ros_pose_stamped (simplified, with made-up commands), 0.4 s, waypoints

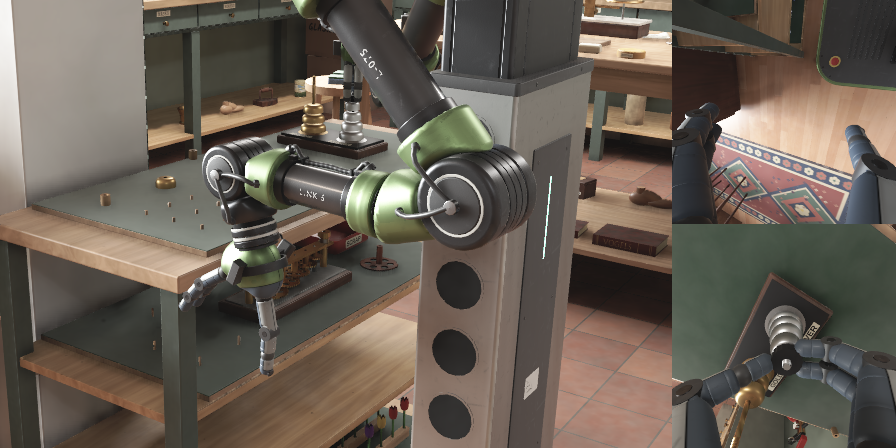R 553 -676 125, 0 0 -100, -53 85 0, 18, tips 0 -18 127, 12 18 130, -12 17 129. L 176 215 -8, 39 -2 -92, -92 5 -39, 126, tips 0 75 145, 12 -74 147, -12 -74 147. Base. Camera -634 1198 565, 52 -80 -31, -83 -55 3
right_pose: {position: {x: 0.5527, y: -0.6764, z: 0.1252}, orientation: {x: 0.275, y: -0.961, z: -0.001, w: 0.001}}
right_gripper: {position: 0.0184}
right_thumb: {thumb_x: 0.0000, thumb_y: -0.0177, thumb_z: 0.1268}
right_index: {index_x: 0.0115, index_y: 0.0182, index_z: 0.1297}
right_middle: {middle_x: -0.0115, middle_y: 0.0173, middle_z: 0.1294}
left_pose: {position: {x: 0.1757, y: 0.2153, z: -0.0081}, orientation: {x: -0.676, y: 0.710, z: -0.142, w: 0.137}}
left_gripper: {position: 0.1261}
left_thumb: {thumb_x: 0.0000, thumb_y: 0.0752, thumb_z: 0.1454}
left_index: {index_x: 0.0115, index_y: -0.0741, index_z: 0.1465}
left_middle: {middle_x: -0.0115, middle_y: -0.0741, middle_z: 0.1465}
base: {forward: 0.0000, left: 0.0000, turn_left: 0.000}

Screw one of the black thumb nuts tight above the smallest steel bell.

right_pose: {position: {x: 0.5520, y: -0.6772, z: 0.1260}, orientation: {x: 0.179, y: -0.984, z: -0.001, w: 0.000}}
right_gripper: {position: 0.0034}
right_thumb: {thumb_x: 0.0000, thumb_y: -0.0063, thumb_z: 0.1209}
right_index: {index_x: 0.0115, index_y: 0.0073, index_z: 0.1248}
right_middle: {middle_x: -0.0115, middle_y: 0.0075, middle_z: 0.1255}
left_pose: {position: {x: 0.1756, y: 0.2156, z: -0.0082}, orientation: {x: -0.675, y: 0.710, z: -0.143, w: 0.138}}
base: {forward: 0.0000, left: -0.0004, turn_left: 0.000}
